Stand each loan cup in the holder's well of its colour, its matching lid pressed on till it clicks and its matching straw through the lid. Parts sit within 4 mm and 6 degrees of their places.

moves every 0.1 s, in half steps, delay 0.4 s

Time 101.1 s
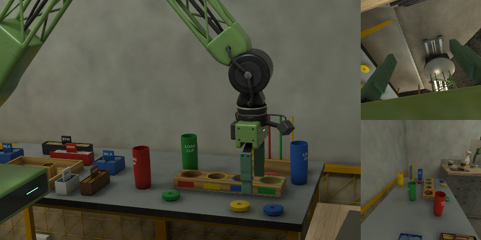C514 R533609541500600500465500406104e456462560

hold
B499500503
B497500512
B495500524
B492500537
B489500547
B486501557
B484502565
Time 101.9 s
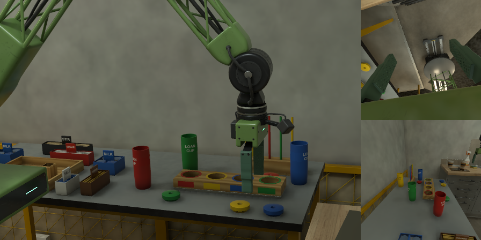C514 R534609549500600500468500405104e456462565

B483502571
B482503575
B482505578
B482506578
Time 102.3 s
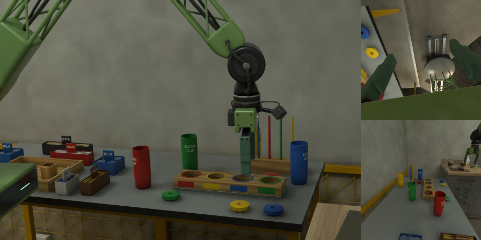C514 R533609590500600500487500401104e453462587

B483507577
B484507573
B486507567
B488508560
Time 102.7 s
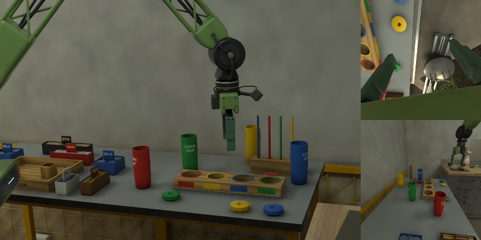C514 R523609634500600500507500400104e444462619

B490507551
B492505541
B495504530
B497503518
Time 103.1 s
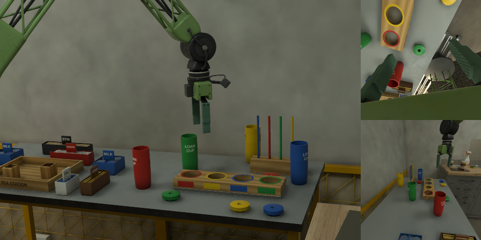C514 R504609676500600500527500404104e431462646

hold
hold
hold
hold
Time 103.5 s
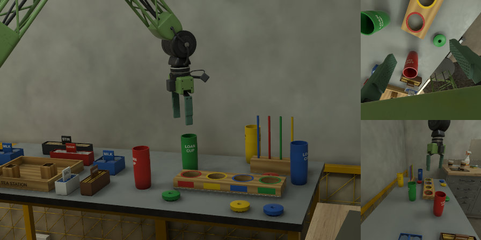C514 R493609696500600500536500407104e423462658

hold
hold
R482508502
R459518506500498500474
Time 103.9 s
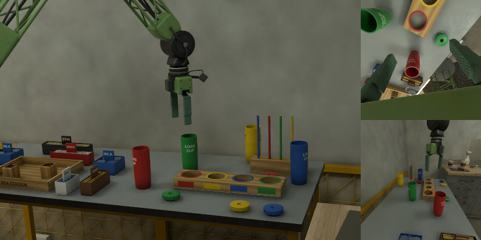C514 R493609695500600500536500407104e423462658

R434530510500494500500
R419538510500490500500
R410542511500488500500
R408544513500486500500
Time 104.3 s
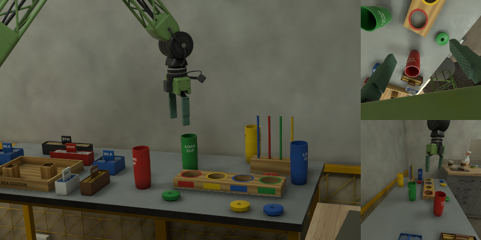C514 R489611696500600500537500407103e421462658

R413546510500488500500
R422548509499490502500
R444544507499494502500
R466538505
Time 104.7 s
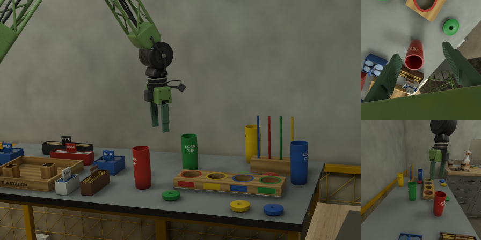C514 R471620698500600500545500411078e416460664

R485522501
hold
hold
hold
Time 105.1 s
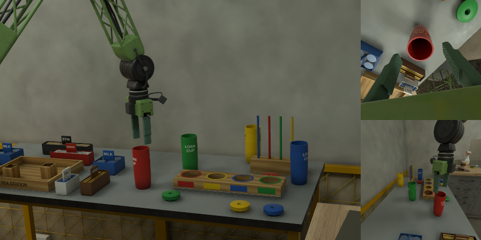C514 R458630699500600500549500413078e416463670

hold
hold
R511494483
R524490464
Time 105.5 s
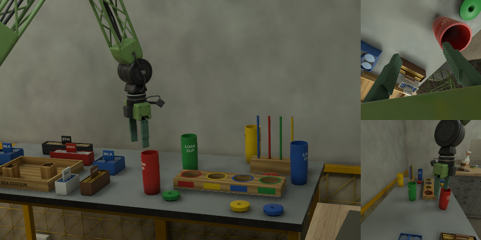C514 R457630700500600500549500413078e416463670

R536486443
R540488434
R534502444500498500500
R521516465
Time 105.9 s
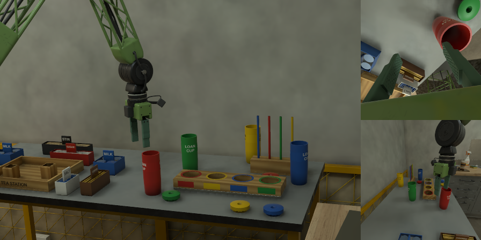C514 R460629696500600500549500413078e417462667

R509518486
hold
hold
hold
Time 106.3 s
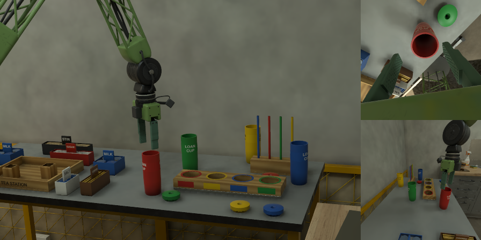C514 R467629685500600500550500413078e422462660

R500514500
R500530500
R500544500
R498546499
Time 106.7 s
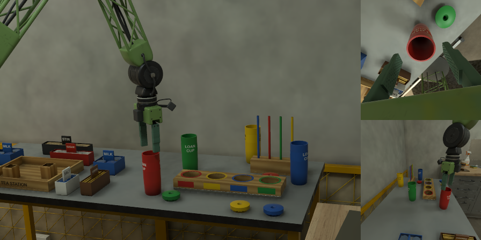C514 R467630684500600500550500413078e422463660

R500538500
R500528500
R500516500
hold
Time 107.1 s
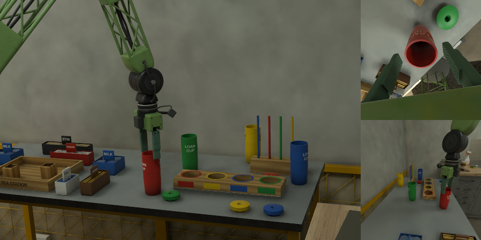C514 R467638684500600500550500413078e428468663

hold
R500500500500500500473
hold
hold
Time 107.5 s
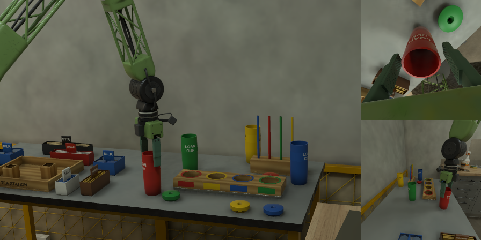C514 R467642684500600500550500413078e430471664

hold
hold
hold
hold
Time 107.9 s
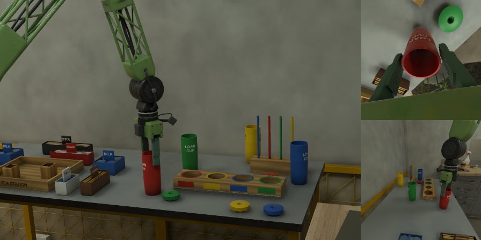C514 R467642684500600500550500413057e430471664

hold
R500480500
R500458500
R507434503
R521424508
R546432519
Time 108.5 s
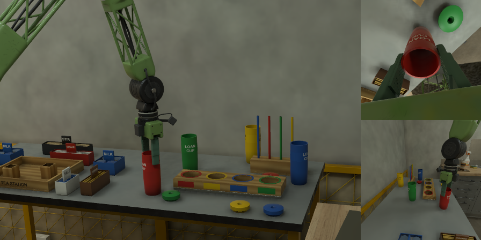C514 R467641684500600500550500413057e429470664

R570452530
R587478537
R590494538
R587506537
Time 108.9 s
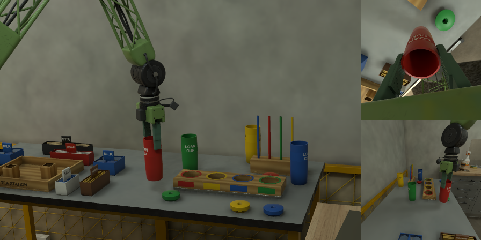C514 R474625687500600500550500413057e422462659

R580516536
R559522526
R537524516
R517516506
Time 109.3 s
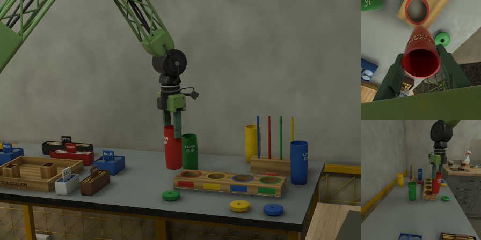C514 R490624694499600500550500413057e429469661

hold
hold
hold
R499508502
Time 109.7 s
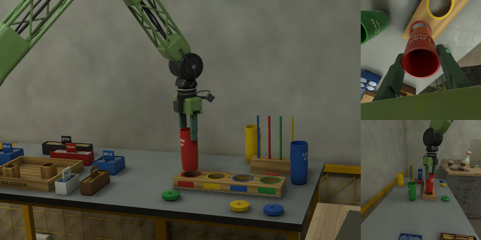C514 R499628698500600500550500413057e435475664

R497516501
R497522501
R498526499
R500528500
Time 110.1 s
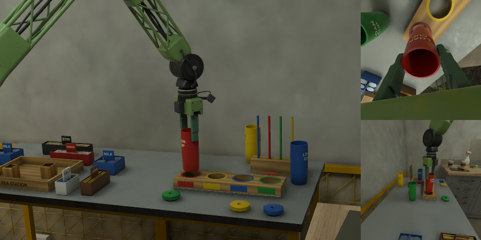C514 R499629698500600500550500413057e435475664

R500528500
R500524500
R500522500
R500518500
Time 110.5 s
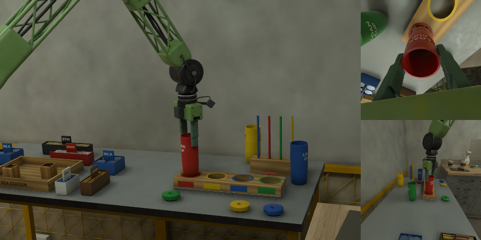C514 R499634698500600500550500413057e438479666

R500512500
hold
hold
R502500501500502500513
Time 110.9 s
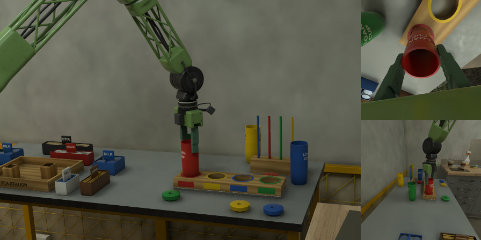C514 R499639698500600500550500413057e440482667

hold
R500500500
hold
hold
hold
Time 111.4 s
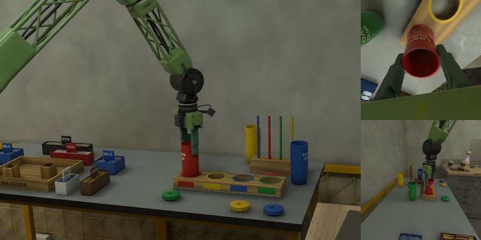C514 R499640698500600500549500413063e440482667

R500480500
R499456502
R503430503
R513420511500498500508
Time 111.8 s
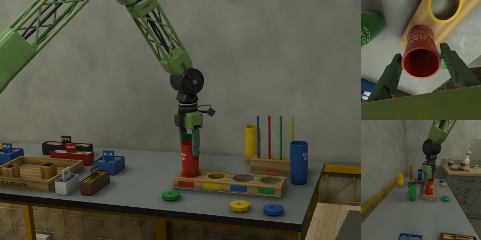C514 R499640698500600500549500413070e440482667

R535430532500494500500
R557452553500490500500
R572478565500488500500
R576494567500486500500
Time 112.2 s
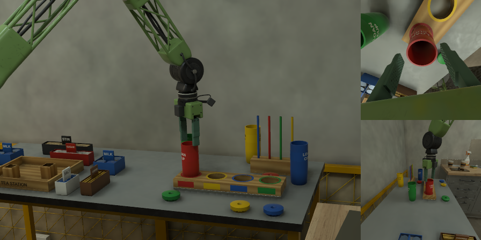C514 R500626700500600500549500413070e435475664

R577504569500486500500
R579510570500486500500
R577510569501486498500
R577512569501484498500
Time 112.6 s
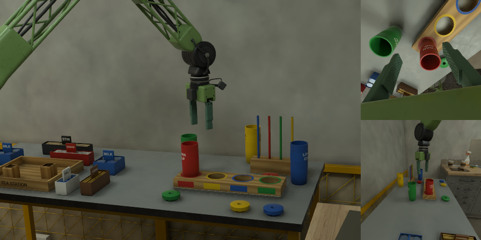C514 R516620714500600500558500419078e438481669

R577514569501484498500
R577514569501486498500
R577512569501486498500
R577514569503486499500
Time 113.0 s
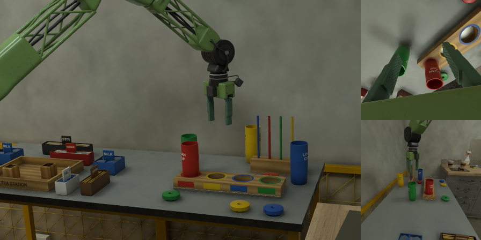C514 R530621727500600499566500425078e447496678

R574520566502488501500
R568524559500492500500
R551530547501496498500
R534528530
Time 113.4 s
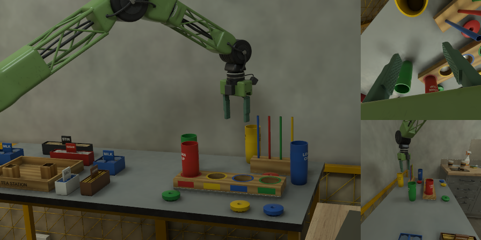C514 R549624744500600500574500433078e456516686

R516514514
hold
hold
hold
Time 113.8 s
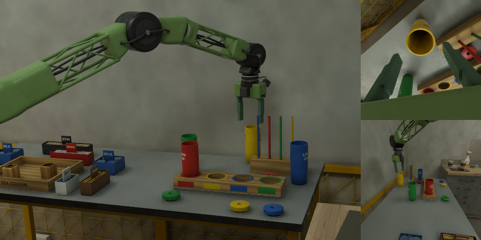C514 R558629752500600500576500435078e463537692

hold
hold
R501514498
R501532496
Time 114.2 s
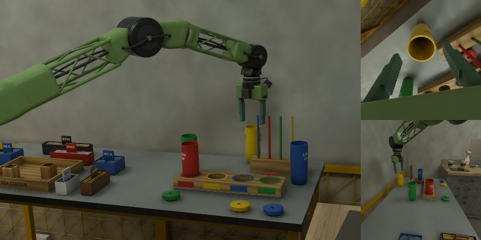C514 R558630753500600500576500435078e464539693

R501546498
R500548500
R500540500
R500528500
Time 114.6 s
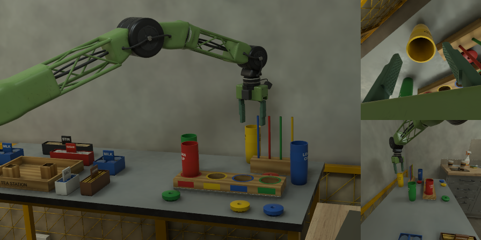C514 R559633753500600500576500435078e464540693

R500512500
hold
hold
R500500500500500500473
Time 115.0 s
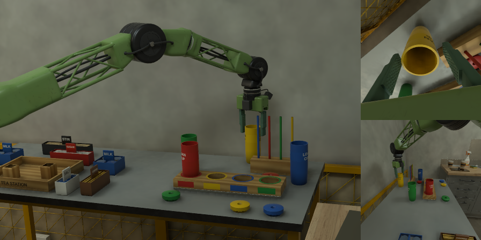C514 R559642752500600500576500435078e465544694

hold
hold
hold
hold
